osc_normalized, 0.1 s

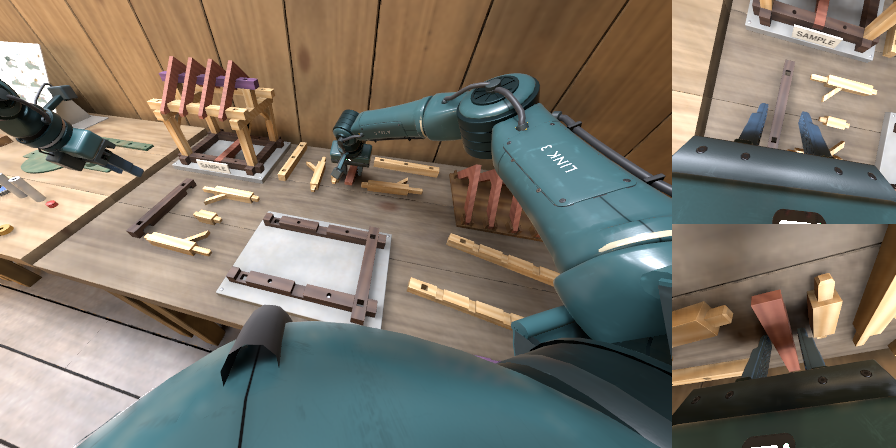R 685 -233 19, 41 -23 -88, 48 88 0, 37. L 653 331 144, 41 -23 -88, -49 -87 0, 44. Base. Head -15 48. Camera 105 -20 442, 65 -17 -74, -26 -97 0

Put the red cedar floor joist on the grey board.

[0.001, -0.002, -0.003, 0.000, 0.000, 0.000, 0.96, 0.000, 0.000, 0.000, 0.000, 0.000, 0.000, 0.20, 0.000, 0.000, 0.000, 0.000, 0.000]
